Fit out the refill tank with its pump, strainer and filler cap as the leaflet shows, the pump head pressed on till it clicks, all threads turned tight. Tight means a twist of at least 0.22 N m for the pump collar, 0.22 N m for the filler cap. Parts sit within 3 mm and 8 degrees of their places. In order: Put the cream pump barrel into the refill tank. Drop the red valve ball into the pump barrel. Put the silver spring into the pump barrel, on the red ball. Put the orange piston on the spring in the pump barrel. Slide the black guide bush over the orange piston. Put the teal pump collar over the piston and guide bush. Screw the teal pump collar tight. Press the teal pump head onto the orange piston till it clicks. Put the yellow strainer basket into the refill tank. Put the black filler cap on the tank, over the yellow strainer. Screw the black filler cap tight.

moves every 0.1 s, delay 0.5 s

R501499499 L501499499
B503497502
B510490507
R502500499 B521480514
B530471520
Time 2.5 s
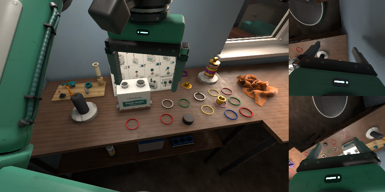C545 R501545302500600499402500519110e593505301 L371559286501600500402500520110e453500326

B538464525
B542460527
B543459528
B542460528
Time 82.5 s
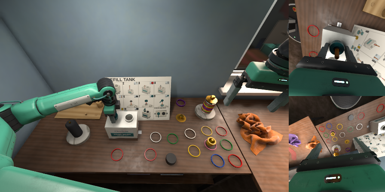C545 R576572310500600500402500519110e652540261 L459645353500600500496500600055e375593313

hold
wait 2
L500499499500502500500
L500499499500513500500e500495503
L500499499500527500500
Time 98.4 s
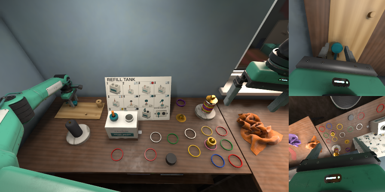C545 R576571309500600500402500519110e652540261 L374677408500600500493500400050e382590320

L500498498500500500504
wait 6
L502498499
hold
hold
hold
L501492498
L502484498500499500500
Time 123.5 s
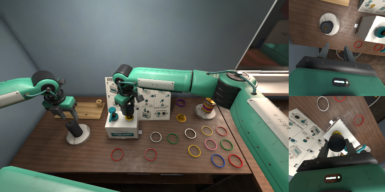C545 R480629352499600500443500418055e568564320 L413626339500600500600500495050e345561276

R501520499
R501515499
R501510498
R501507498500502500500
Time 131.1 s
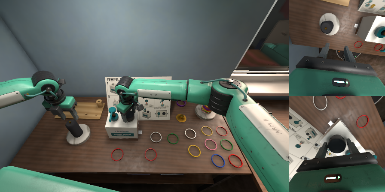C545 R480643352500600500444500417065e567572320 L413626339500600500600500495050e345561276

R499496500
hold
hold
hold
R500498499
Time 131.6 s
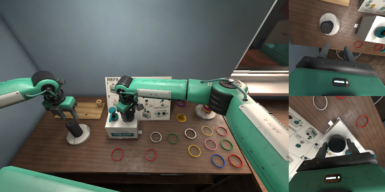C545 R479643352500600500444500417055e567571320 L413626339500600500600500495050e345561276

R500499499500503500500
R500499499500514500500
R500499499501527500500
R500499499501540500500
R500499499500550500500
R500500499501554500500
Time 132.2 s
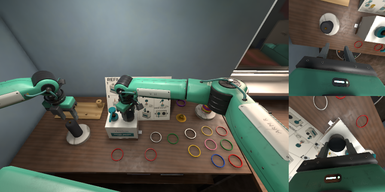C545 R479643352500600499442500418055e566571320 L413626339500600500600500495050e345561276

R500500499501555500500e500509498
R500500499501555500500
R500500499500555500500
R500500499500555501500
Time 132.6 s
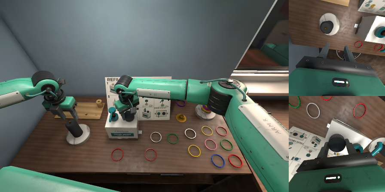C545 R479643352500600500413500452055e566572320 L413626339500600500600500495050e345561276

R500500499501555501500
R500500499501555500500
R500500499501554500500
R500500499501554501500
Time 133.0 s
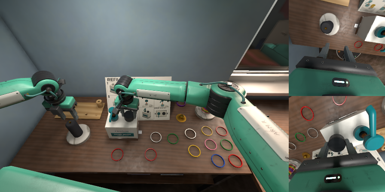C545 R479643352500600500408500540055e566575319 L413626339500600500600500495050e345561276

R500500499501554501500
R500500499501554501500
R500500499501554501500e500512497
R500500499501554500500
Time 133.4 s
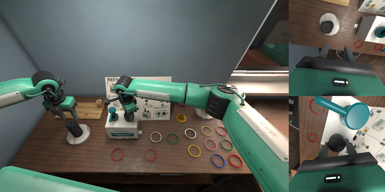C545 R479643352501600500467501594055e566577319 L413626339500600500600500495050e345561276

R500500499501554500500
R500500499501554500500
R500500499501554500500
R500500499501555500500
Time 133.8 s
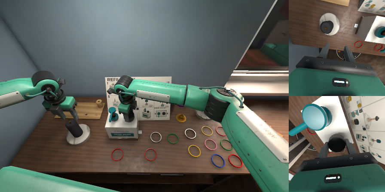C545 R479643352500600499546501589055e566581318 L413626339500600500600500495050e345561276

R500500499501555499500
R500500499501554499500
R500500499501554500500e496514496
R500500499501554500500
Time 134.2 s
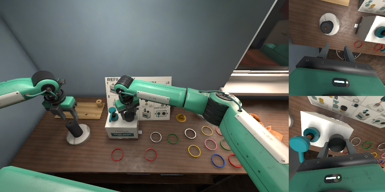C545 R479643352500600499593500537055e566584317 L413626339500600500600500495050e345561276

R500500499501554500500
R500500499501554500500
R500500499500552500500
R500500499500542501500
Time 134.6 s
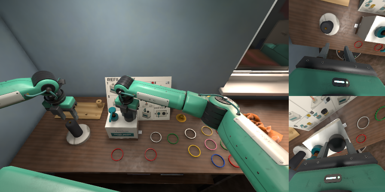C545 R479643352500600499586500448055e566589316 L413626339500600500600500495050e345561276

R500500499501529501500
R500500499501515500500
hold
hold
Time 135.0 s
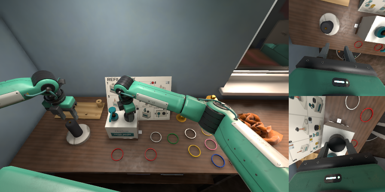C545 R479643352500600499522499403055e564594314 L413626339500600500600500495050e345561276

R500500499501499501513
hold
hold
hold
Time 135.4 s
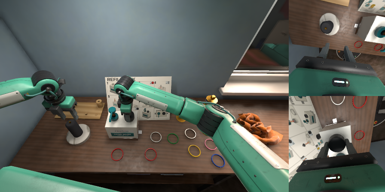C545 R479643352500600499495499400055e564596313 L413626339500600500600500495050e345561276

hold
hold
R502499499500498500500
R502499499500487500500
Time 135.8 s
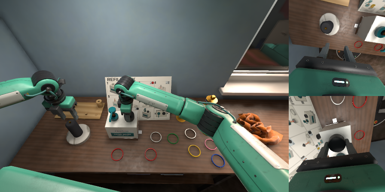C545 R479643352500600499495499400055e564596313 L413626339500600500600500495050e345561276

R501498499500473500500
R501498499500460500500
R501499498500452500500
R501499499500448500500
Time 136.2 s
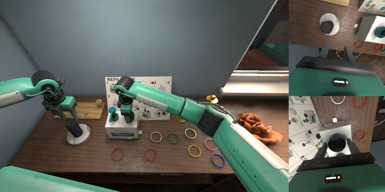C545 R479643352500600500496500400068e564596313 L413626339500600500600500495050e345561276

R500499499500447500500
R501499499500447500500
R501499498500447500500
R501498499500448500500e499493502
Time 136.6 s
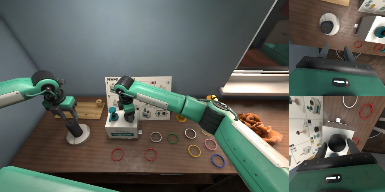C545 R479643352500600500549500413068e565592315 L413626339500600500600500495050e345561276

R500499499500448500500
R500499499500447500500
R501498499500447500500
R501499498500447500500
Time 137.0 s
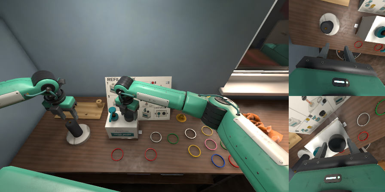C545 R479643352500600500597500475068e566587316 L413626339500600500600500495050e345561276

R501499498500447500500
R501499499500447500500
R501499499499448500500
R501499499499448500500
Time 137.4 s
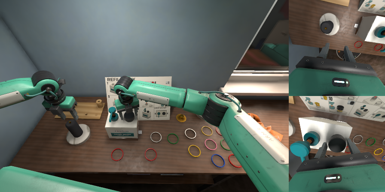C545 R479643352500600500586500551068e566583317 L413626339500600500600500495050e345561276

R500498499500447500500
R501499499500447500500
R501499499500447500500
R501498499500447500500
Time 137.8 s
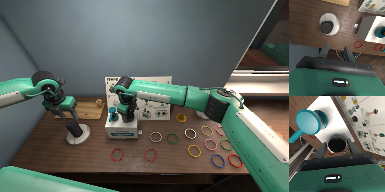C545 R479644352500600500523500597068e567579318 L413626339500600500600500495050e345561276

R501499499500447500500
R501499498500448500500e499500500
R501499498500450500500
R501499499500459500500
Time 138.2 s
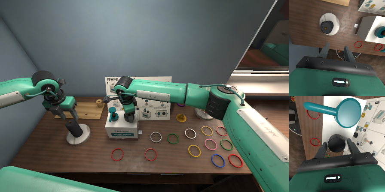C545 R479643352500600500447500585068e566576319 L413626339500600500600500495050e345561276

R500499499500472500500
R500499499500486500500
R501499499500495500500
hold
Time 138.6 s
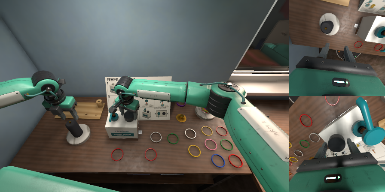C545 R479643352500600500403500522068e567575319 L413626339500600500600500495050e345561276

R501499499500500500484
hold
hold
hold
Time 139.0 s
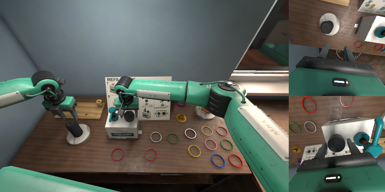C545 R479643352500600500400500495068e567574319 L413626339500600500600500495050e345561276

R500499498500503500500
R500499498500514500500
R500499499500527500500
R500499499500539500500
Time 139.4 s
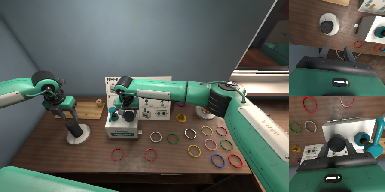C545 R479643352500600500400500495055e566574319 L413626339500600500600500495050e345561276

R500499499500548500500
R500499499501553500500
R500499499501554500500
R500499499500554501500
